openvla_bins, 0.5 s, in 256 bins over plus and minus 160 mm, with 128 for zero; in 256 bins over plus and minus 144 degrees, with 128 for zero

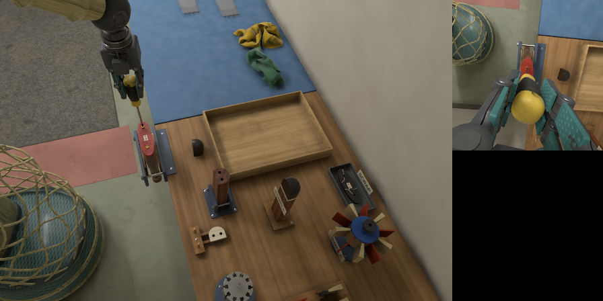R -246 -166 885, -3 52 85, 99 -7 8, 30. Base. Camera 983, 5 -53 -85

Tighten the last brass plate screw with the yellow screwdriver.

129 124 122 128 128 128 0 128 128 128
